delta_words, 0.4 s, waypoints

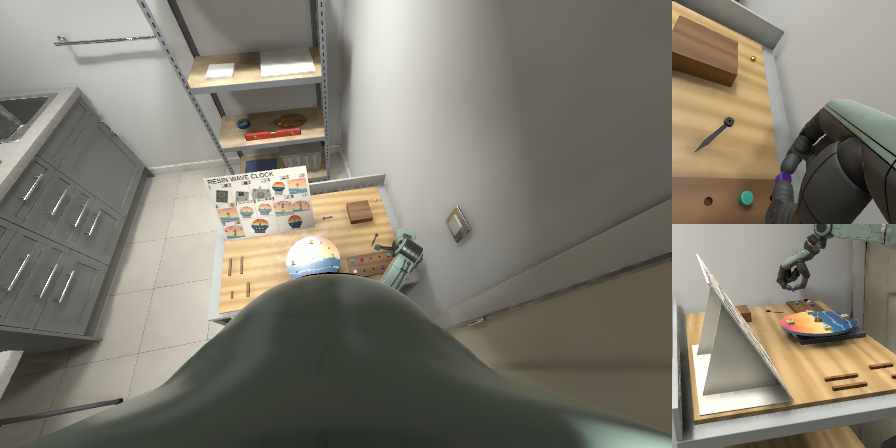R 258 896 435, 1 100 0, 35 -1 94, 2, tips 23 41 128, 24 70 130, 8 54 76, -13 52 68. Base. Camera 968, 0 85 53, 100 0 0

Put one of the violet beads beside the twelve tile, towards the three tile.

R left 164 up 1 away 20 ccw 19 close 2t501508497i502492496m500500500r500500500 B500500500
